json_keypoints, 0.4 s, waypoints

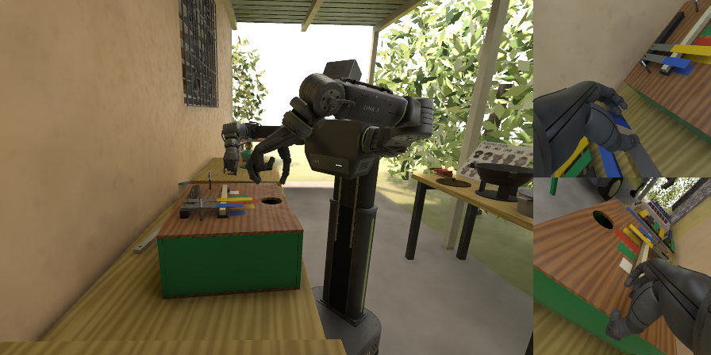R 427 -247 1056, -1 1 -100, 59 81 0, 25, tips 13 13 91, 13 66 91, 5 36 62, -9 34 55, -18 33 50. L 656 226 1174, 0 0 -100, -65 76 0, 41, tips 13 -12 104, 20 -66 105, 6 -65 105, -8 -34 55, -18 -32 50. Base. Camera 1019 630 1318, -64 -73 -25, -76 65 2
{"right": {"points": [428.3, -249.1, 1175.8, 413.7, -265.9, 1055.7, 440.3, -229.1, 1055.9], "thumb": [12.9, 13.0, 90.9], "index": [13.2, 65.6, 91.4], "middle": [5.1, 36.4, 62.2], "ring": [-8.8, 34.1, 55.3], "little": [-18.3, 32.9, 49.6]}, "left": {"points": [656.4, 226.1, 1294.3, 636.1, 248.6, 1174.3, 675.7, 202.5, 1174.3], "thumb": [12.9, -12.4, 104.1], "index": [20.2, -66.0, 105.0], "middle": [5.7, -65.5, 104.9], "ring": [-8.2, -34.2, 55.4], "little": [-17.8, -32.4, 50.1]}, "base": [0.0, 0.0, 0.000]}

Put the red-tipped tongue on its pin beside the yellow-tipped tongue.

{"right": {"points": [309.8, -365.7, 1151.0, 294.8, -382.7, 1031.0, 321.9, -346.5, 1031.0], "index": [13.1, 65.6, 91.4], "middle": [5.1, 36.5, 61.5], "ring": [-8.8, 34.2, 55.5], "little": [-18.1, 32.9, 49.5]}, "left": {"points": [656.2, 226.0, 1294.4, 636.0, 248.7, 1174.4, 675.6, 202.5, 1174.4], "thumb": [13.0, -12.0, 104.6], "index": [20.2, -65.9, 105.0], "middle": [4.9, -65.6, 105.5], "little": [-17.7, -32.3, 50.1]}, "base": [0.0, -0.1, 0.000]}
